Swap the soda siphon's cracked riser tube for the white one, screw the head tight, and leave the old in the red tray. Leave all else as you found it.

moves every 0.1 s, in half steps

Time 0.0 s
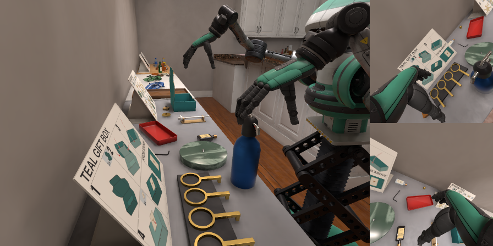C522 R516525475500600501401500515096t515488623i521606624m504606625r487607622l472604602e591512532 L549541360500600500599500484096t515512623i521394624m504394625r487393622l472396602e626554336

hold
B500499503
B501495512
B502490525
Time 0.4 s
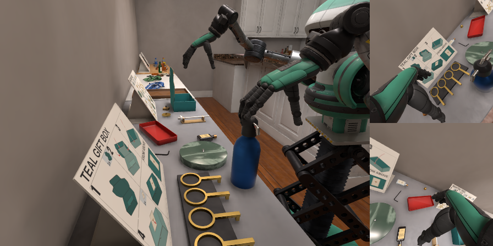C522 R515525473500600501401500512096t515488623i521606624m504606625r487607622l472604602e589512532 L551541359500600501599500487096t515512623i521394624m504394625r487393622l472396602e628554337

B503486537
R501500504 L501498504 B504483548
B506479557
B506475565
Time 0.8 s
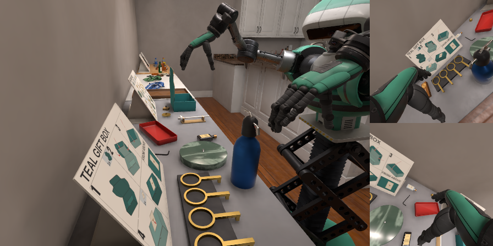C522 R514525459500600501400500497096t515488623i521606624m504606625r487607622l472604602e579512528 L566541351500600500600500502096t515512623i521394624m504394625r487393622l472396602e644554340

B507473571
B507472575
B508472577
B508472577
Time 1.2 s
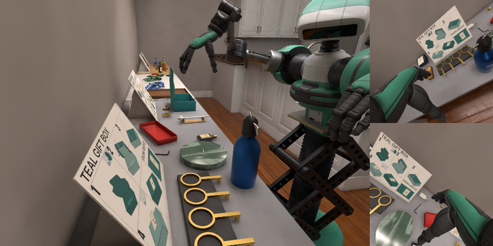C522 R515525437500600501403500474096t515488623i521606624m504606625r487607622l472604602e563512520 L590541345500600500597500525096t515512623i521394624m504394625r487393622l472396602e668554351

B507472575
B506474570
B506476563
B505479555
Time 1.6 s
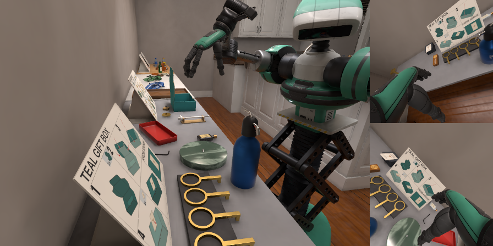C522 R520525419500600501411500455096t515488623i521606624m504606625r487607622l472604602e550512509 L613541344499600500590500544096t515512623i521394624m504394625r487393622l472396602e688554366

B504483545
B503488533
B502493521
hold
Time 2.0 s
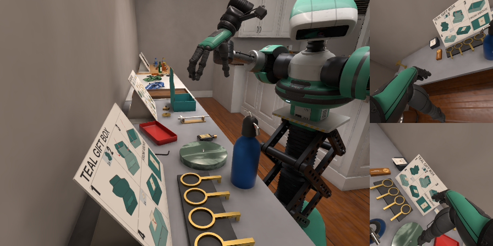C522 R523525411500600501415500448096t515488623i521606624m504606625r487607622l472604602e544512503 L622541344500600500586500551096t515512623i521394624m504394625r487393622l472396602e697554375

hold
hold
hold
hold
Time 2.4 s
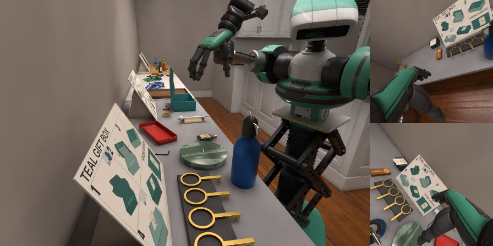C522 R523525411500600501415500448096t515488623i521606624m504606625r487607622l472604602e544512502 L622541344500600500586500551096t515512623i521394624m504394625r487393622l472396602e697554375

R521520517478512495500 L457498525t500496501i500505501m500505500r500505500l500503502
R545540532457524492500 L415498548
R552550545448530490500 L398496561498502500500t500496501i500505501m500505500r500505500l500503502
R554550542448530488500 L400496562t500495501m500501500r500503500l500502501
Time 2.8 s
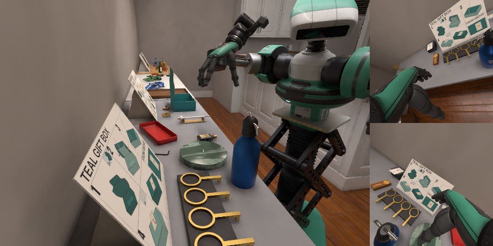C522 R532533417502595470407491465096t515488623i521606624m504606625r487607622l472604602e538522515 L605541354501600500586500551093t515508624i521400626m504399625r487399622l472399604e697542371

R550548537452526489500 L413498555t500489502i500505501m500502500e516322500
R547542531458522490500 L423500546t500497501i500501500m500501500e495324514
R546540528461522491500 L410500551501504504500t500503499i500499499m500501500e453344518
R542542527461522491500 L381502569501512504500t500505499e410356520
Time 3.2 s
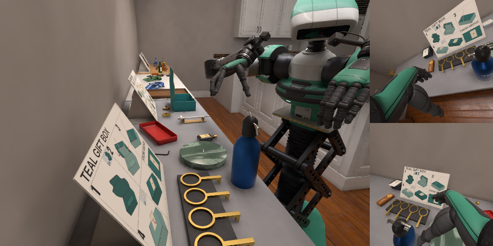C522 R543542422500580441402489485096t515488623i521606624m504606625r487607622l472604602e537535529 L586541365501600500587500549088t515504625i521402625m504400625r488400622l472400605e695504373

R540542527463522491500 L359504581500518502500e376376523
R532542521467518494500e510552522 L376508574500518502500i500499500
R525544508476512496500 L413506555501514504500
R525544500480510495500 L437502538501512504500
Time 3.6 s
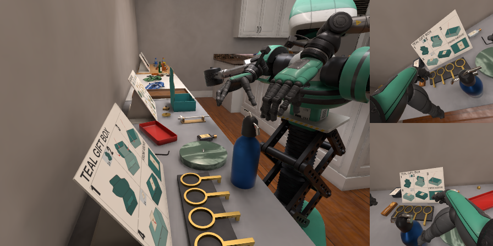C522 R548551425495565424400492499096t515488623i521606624m504606625r487607622l472604602e539546534 L563542379501600500592499539091t515506625i521400625m504400625r488400622l472400605e671485377

R524540498481510497500e507522504 L446500532501510504500
R524540498481510497500e494472501 L446502532500510502500e447498503
R522542499481510497500e481400490 L444502533500510502500e449512494
R517546496482510494500e482354468 L451502527500512502500e455518493
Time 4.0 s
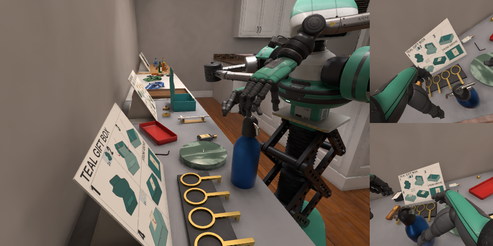C522 R554559424491553416400495508096t515488623i521606624m504606625r487607622l472604602e537539534 L551543385501600500595499532091t515506625i521400625m504400625r488400622l472400605e659484378

R515548494484510494500e498344441 L458502523500512502500e461518493
R516550496486510495500e517362419 L460504522500510502500e462520495
R514550499484510496500e530390406 L460502522500510502500e460518498
R506556490489508497500e535434402 L469504518500508500500e470518497
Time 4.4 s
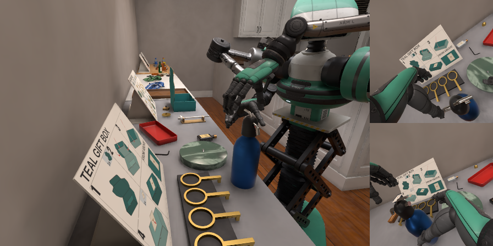C522 R557570423487543411401499514096t515488623i521606624m504606625r487607622l472604602e540510518 L542544390500600500597500523091t515506625i521400625m504400625r488400622l472400605e650488377

R498564474e534470407 L486500510
R496556474e526494430
R500528485502502500500e512500466
R501506498e504500491
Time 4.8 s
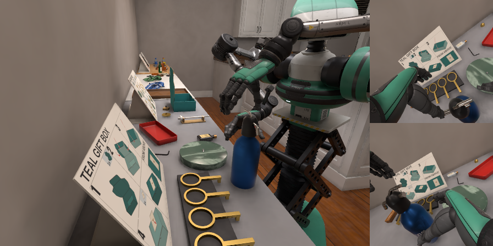C522 R556579419485542410401500516096t515488623i521606624m504606625r487607622l472604602e545507503 L541544391500600500597500523091t515506625i521400625m504400625r488400622l472400605e648489377

hold
hold
hold
hold
L501500498
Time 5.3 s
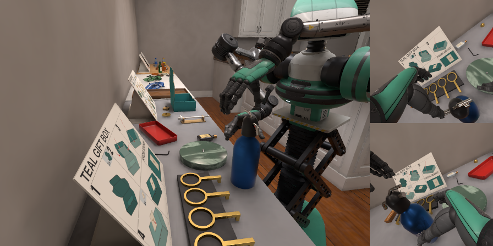C522 R556579419485542411401500516096t515488623i521606624m504606625r487607622l472604602e546507503 L541544391500600500597500523091t515506625i521400625m504400625r488400622l472400605e648489377

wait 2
L500498500
hold
R499502496 L496500499
R498512476 L474510494e474520496
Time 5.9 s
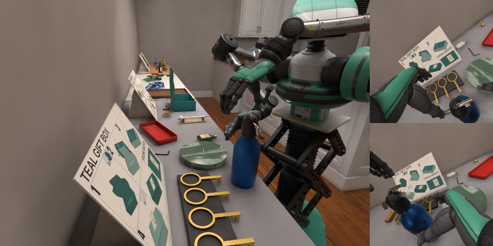C522 R556579419485543411401500516096t515488623i521606624m504606625r487607622l472604602e546507503 L541544391500600500597500523091t515506625i521400625m504400625r488400622l472400605e648489377

R495524454 L454522489e456528499
R492530442 L462542489e465526499
R491530440 L482554494
R493526446 L498562499
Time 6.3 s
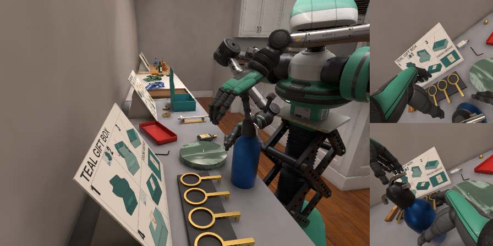C522 R554586407485543411401500516096t515488623i521606624m504606625r487607622l472604602e548513495 L534552389501600500597499523091t515506625i521400625m504400625r488400622l472400605e641495376

R494520452 L502558501
R495514464 L503536503
R496510476 L500512502
R498504490
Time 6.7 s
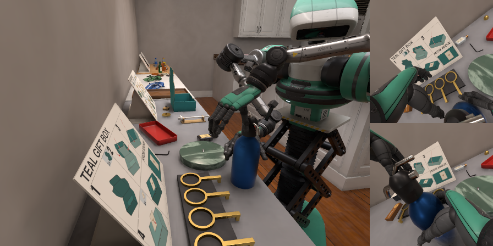C522 R553589399485542411401500516096t515488623i521606624m504606625r487607622l472604602e550517490 L534560389500600500597500523091t515506625i521400625m504400625r488400622l472400605e640497376

R500502498
hold
Rt500505501i500495501m500494500r500494500l500496502
Rt500511501i500489501m500489500r500489500l500492504
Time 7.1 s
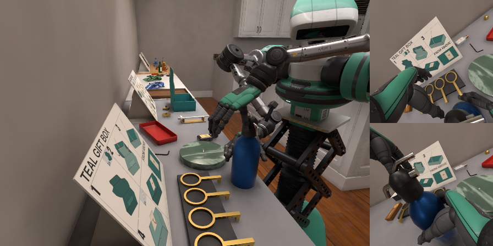C522 R553589398485542411401500516096t515491624i521602625m504603625r488603622l472602604e550518490 L534560389500600500597500523091t515506625i521400625m504400625r488400622l472400605e640497376

Rt500511501i500488501m500488500r500488500l500493504
Rt500512500i500488500m500488500r500488500l500495502
Rt500501500i500501500m500501500r500495500l501495502
Rt500518501i500494501m500498500r500498500
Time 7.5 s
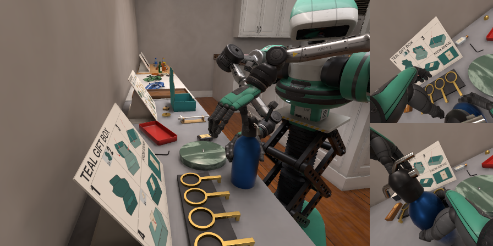C522 R553590398485542411401500516082t515498624i521594626m504595625r487593622l472594607e550518490 L534560389500600500597500523091t515506625i521400625m504400625r488400622l472400605e640497376

Rt501536499i499485501m500493500r500496500
Rt502548494i499477500m500487499r500494500
Rt502545494i499477500 L508500498
Rt503546493i500475499m500485499r501492501l500498501 L523500492
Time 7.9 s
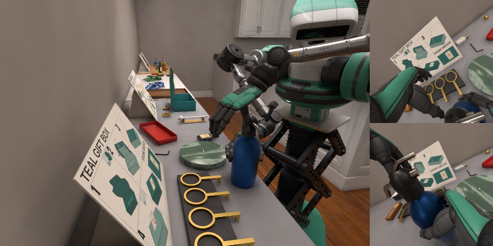C522 R553589398485542411401500516077t515502625i521593626m504595625r487594621l473592608e550518490 L535560388500600500597500523091t515506625i521400625m504400625r488400622l472400605e641497376

L533500492
L534498496
L525498500500502500500
L513500501t499503499
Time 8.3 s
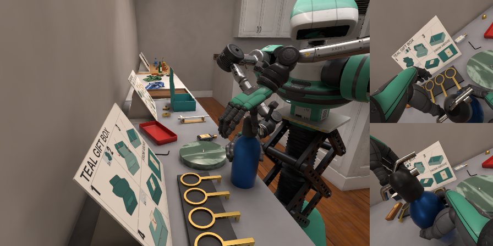C522 R553589398485543411401499516077t515501625i522592625m504595625r488594622l473591609e550518490 L541560387500600500597500522088t516503625i521400625m504400625r488400622l472400605e647497373

hold
Lt498504498
Lt498505498
L509500504t498506498
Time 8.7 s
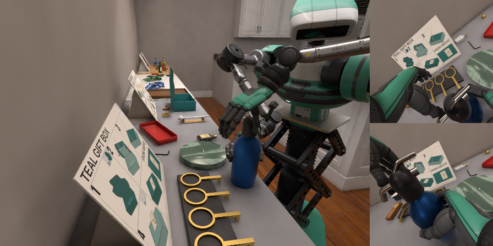C522 R553589398485543411401499516077t515501625i522592625m504594625r488594622l473591609e550518490 L541560388500600500597500522088t515503624i521400625m504400625r488400622l472400605e647497373

L523498509
L534498520t499506499
L542498535
L535498549
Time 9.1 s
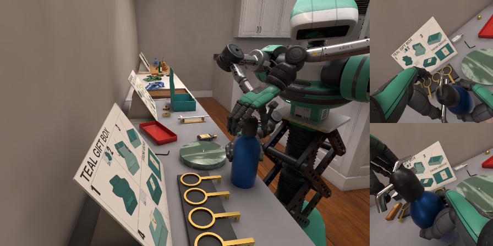C522 R553589399485543411401499516077t515501625i521592625m504595625r488594622l473591609e550518490 L549560393500600500598500522091t513507624i521400625m504400625r488400622l472400605e652496372

L517498560t502504499
L493498564
Rr500493500 L474498560t504503500e455492517
L456498548e445510512
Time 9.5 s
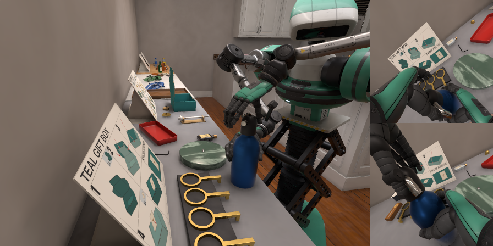C522 R553589399485542411401500516077t516502625i521592625m504595625r487594622l473591609e550518490 L546560406500600500598500522095t512510623i521400625m504400625r488400622l472400605e648493375

L444500531t505500500e440514515
L438500509t506497501e446518514
Rt500545492m501485499 L437498489t506495501e454544499
L445498469499498502500t505494502e463558491
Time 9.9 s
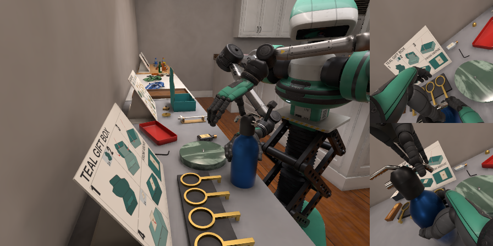C522 R552589399485542411401500516076t517502625i521593625m504595625r487594621l473591609e550518490 L533560406501600500598499522096t516511623i521400625m504400625r488400622l472400605e636498377

L459500451t503493502e477546491
L477500442t501492502e496522493
Rt498545493r501492500 L495500437t499491502
L515498438t497492502
